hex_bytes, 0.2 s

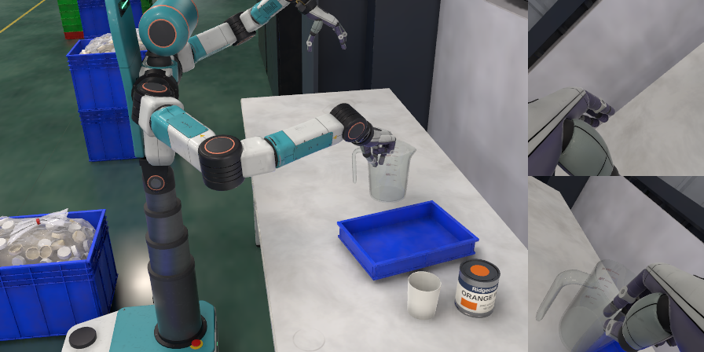R 272 683 1344, 17 97 17, 71 -24 67, 0, tips 14 42 122, 24 55 121, 5 55 122, -8 29 64, -17 31 56. L 186 501 1823, 0 100 0, -100 0 -9, 93, tips 15 10 122, 21 -103 119, 4 -105 123, -13 -106 119, -28 -102 98. Camera 895, -2 47 88, 100 4 0

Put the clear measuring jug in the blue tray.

61F6C37B180E7DA892FFF800800800800800800800800800800800800800800800800800800800800800000800800800800800800800800800800800800800800800
